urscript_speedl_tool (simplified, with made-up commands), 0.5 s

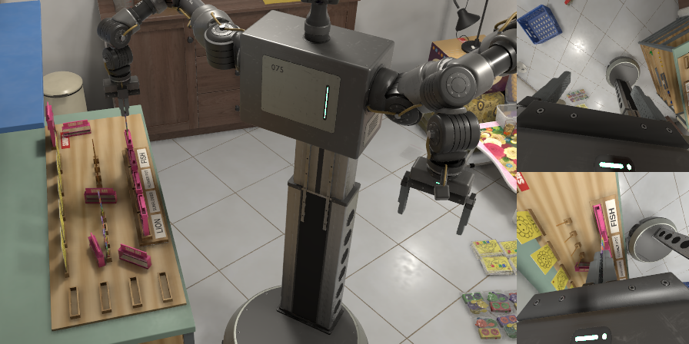R -420 1189 1797, 0 100 0, 96 0 26, 3. L 364 867 948, 0 100 0, -87 0 49, 110. Base. Camera 1439, 1 62 78, 100 -2 0

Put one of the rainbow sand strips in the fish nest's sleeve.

right: speedl(in_tool([0.001, 0.006, 0.030, 0.00, 0.00, 0.00]), a=5)
right: rq_move(255)
left: speedl(in_tool([0.000, 0.000, 0.000, 0.00, 0.00, 0.00]), a=5)
left: rq_move(0)
set_base([0.000, 0.000, 0.000])
